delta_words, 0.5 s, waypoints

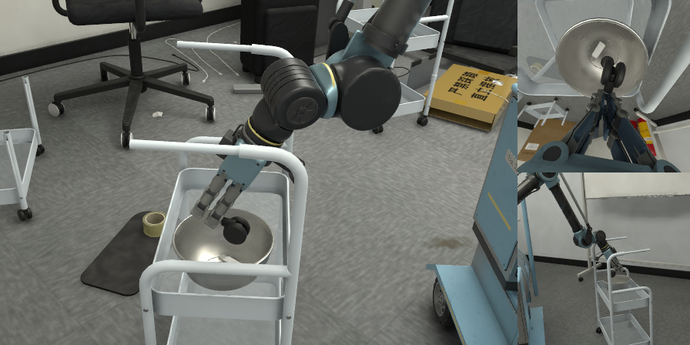R -61 532 712, -48 88 7, -26 -7 -96, 6. Camera 1015, 2 54 84, 100 -4 0

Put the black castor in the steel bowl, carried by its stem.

R down 44 away 4 tipnear 1 cw 1 close 6
